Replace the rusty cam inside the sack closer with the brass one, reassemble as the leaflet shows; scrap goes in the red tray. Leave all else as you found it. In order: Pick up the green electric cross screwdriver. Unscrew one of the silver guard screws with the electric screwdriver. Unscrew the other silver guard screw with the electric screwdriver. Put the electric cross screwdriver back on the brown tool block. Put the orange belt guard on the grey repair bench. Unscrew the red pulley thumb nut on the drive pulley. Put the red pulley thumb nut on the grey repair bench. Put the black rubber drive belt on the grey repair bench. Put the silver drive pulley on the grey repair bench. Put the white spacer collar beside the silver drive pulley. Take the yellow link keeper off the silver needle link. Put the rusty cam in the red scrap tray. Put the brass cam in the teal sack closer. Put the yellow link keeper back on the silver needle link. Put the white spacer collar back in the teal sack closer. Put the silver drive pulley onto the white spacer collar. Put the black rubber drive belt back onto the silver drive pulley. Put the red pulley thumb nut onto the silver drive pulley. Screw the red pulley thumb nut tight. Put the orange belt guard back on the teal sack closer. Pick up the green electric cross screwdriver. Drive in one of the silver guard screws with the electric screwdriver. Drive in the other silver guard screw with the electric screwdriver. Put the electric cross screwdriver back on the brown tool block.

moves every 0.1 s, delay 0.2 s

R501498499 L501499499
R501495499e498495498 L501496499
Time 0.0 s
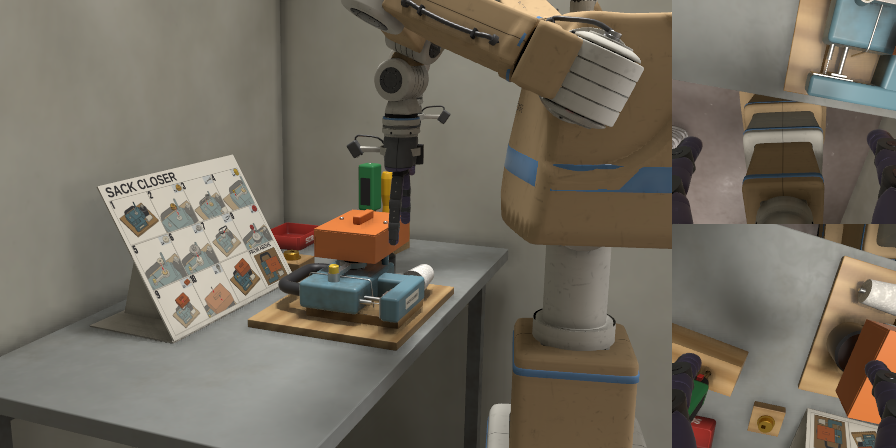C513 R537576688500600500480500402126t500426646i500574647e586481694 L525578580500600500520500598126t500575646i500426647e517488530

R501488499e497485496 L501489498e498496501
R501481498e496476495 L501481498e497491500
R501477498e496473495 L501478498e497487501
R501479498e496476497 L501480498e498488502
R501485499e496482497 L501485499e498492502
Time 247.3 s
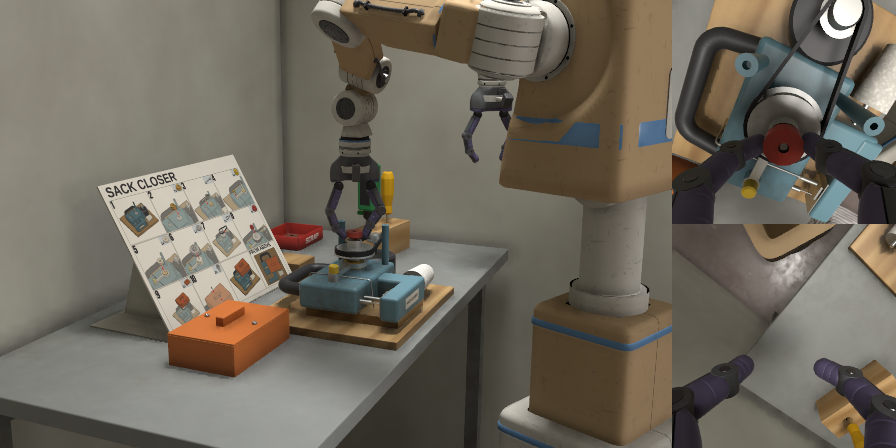C513 R582567696500600500402500478047t500468646i500532647e633476691 L508594633500600500600500506024t500520645i500480646e506492587

hold
Lt500489496i500517494
Lt500496499i500506498
Lt500501500i500499500
Lt500503500i500497500
Lt500504500i500497500
hold
L501499499500497500500t500501500
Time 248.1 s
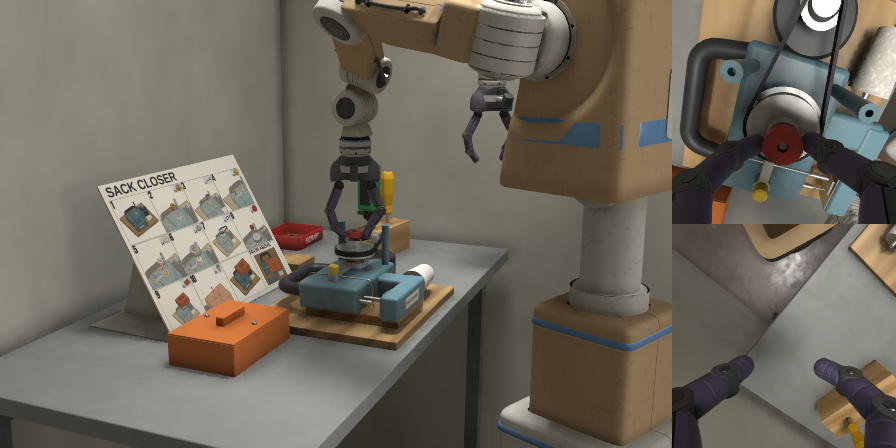C513 R582567696500600500402500478047t500468646i500532647e633476691 L508594633500600500600500491029t500522645i500477647e506491587

L501499499500482500500t500501500i500499500
L500499499500465500500i500499500
L500499499500454500500i500499500
L500499499500448500500t500501501
L501499498500447500500
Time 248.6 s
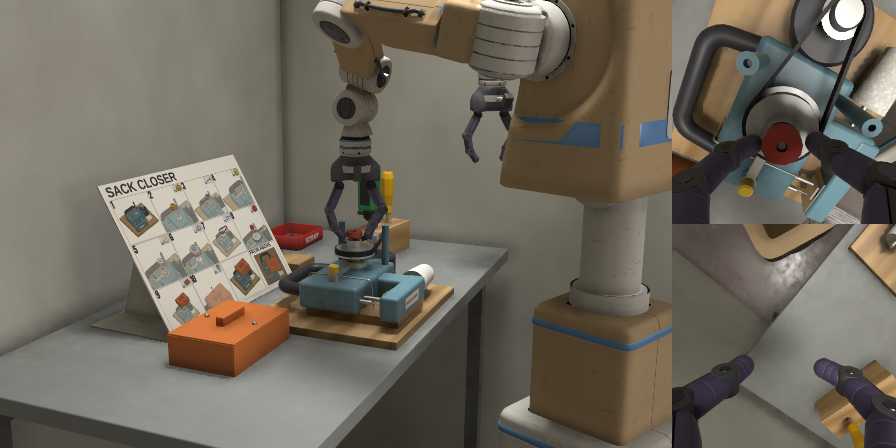C513 R582567696500600500402500478047t500468646i500532647e633476691 L508594633500600500600500509034t500525646i500475647e505493587

L501498498500446501500t500501500
L501499498500445500500
L501499499500445500500
L500499499500446500500
L501499499500447500500e500505502
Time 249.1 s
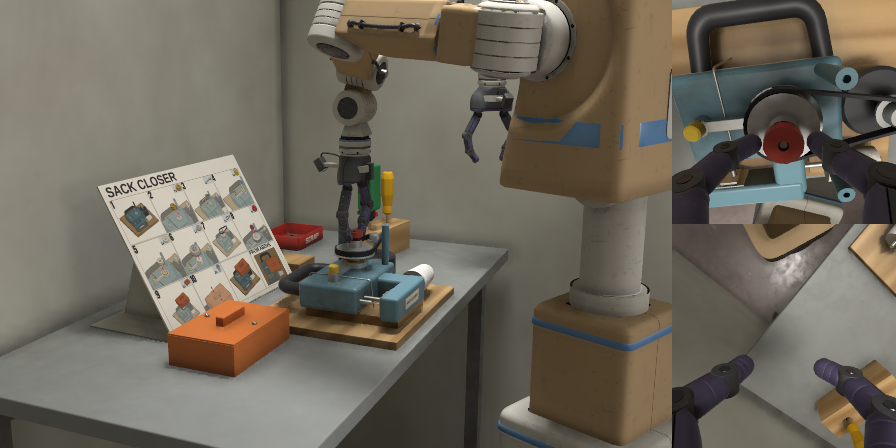C513 R582567696500600500402500478047t500468646i500532647e633476691 L508594633500600500548500588036t500526646i500474647e503499585

L501499498500445500500
L501498499500445501500e501500504
L501499499500446500500e503498503
L501498499500447500500
L501499498500446500500e502500502
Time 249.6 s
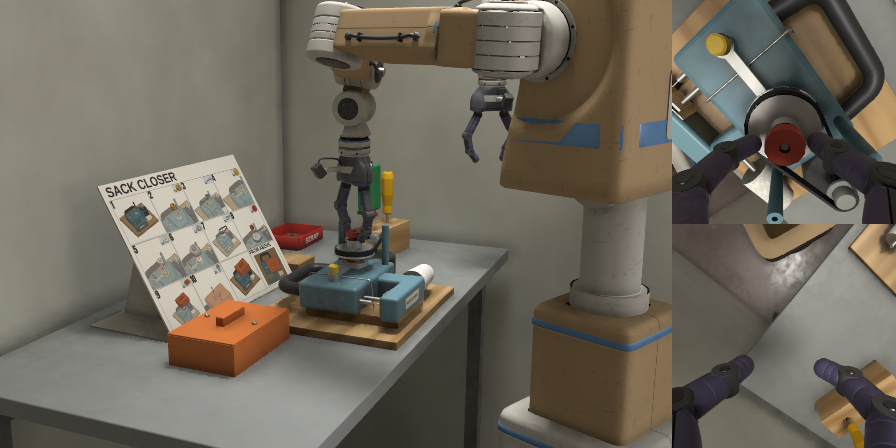C513 R582567696500600500402500478047t500468646i500532647e633476691 L508594633500600500441500581036t500527646i500474647e502502584

L501499498500445500500
L501498499500446500500e502501503
L501499498500446500500e502499503
L501498499500447500500e502501503
L501498498500446500500e502500502
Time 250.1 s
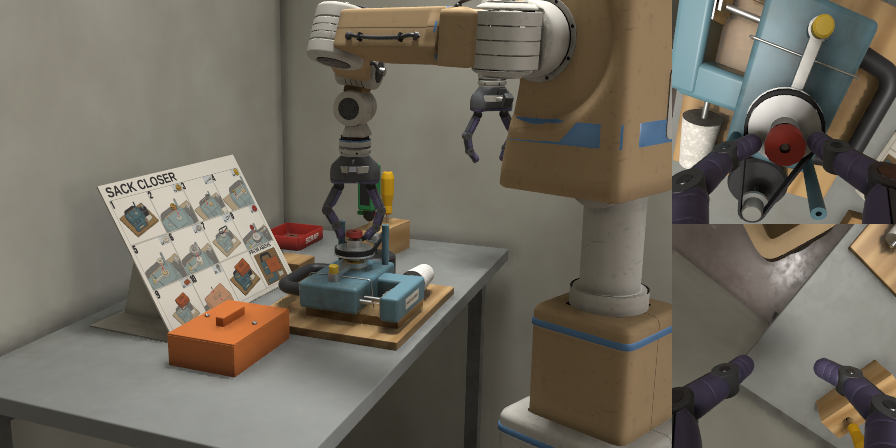C513 R582567696500600500402500478047t500468646i500532647e633476691 L508594633500600500400500493036t500527646i500474647e502502585

L501499498500445500500e501501503
L501499499500445500500e502501503
L500499499500445500500e502500503
L500498498501446500500
L501498498501446500500e499499501
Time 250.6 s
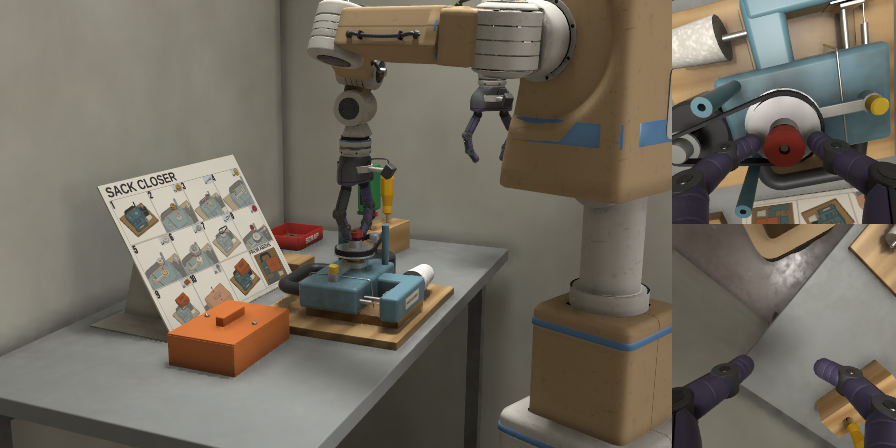C513 R582567696500600500402500478047t500468646i500532647e633476691 L508594633500600500452499412036t500527646i500474647e502502585

L501499498500446500500
L501498499500450500500e503499503
L501500498500457500500
L500498499500474500500
hold
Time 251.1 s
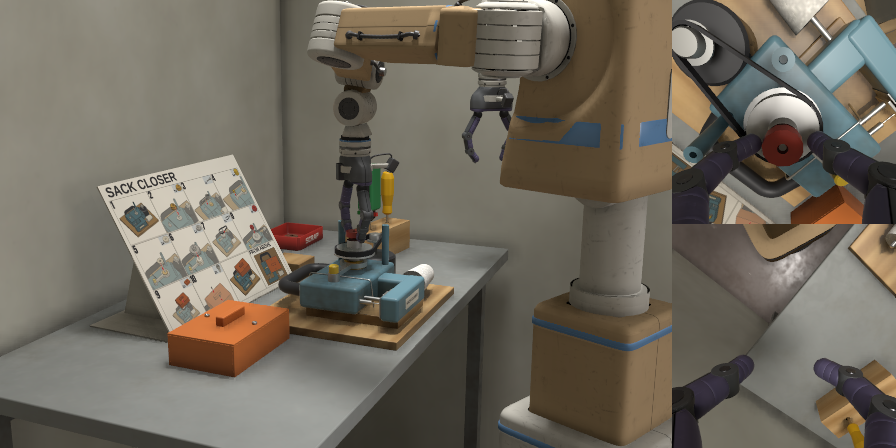C513 R582567696500600500402500478047t500468646i500532647e633476691 L508594633500600500547500412036t500527646i500474647e502502585

hold
hold
Lt500496500i500505500
hold
Lt500496500i500505500
L501499499501503500500t500496500i500502500
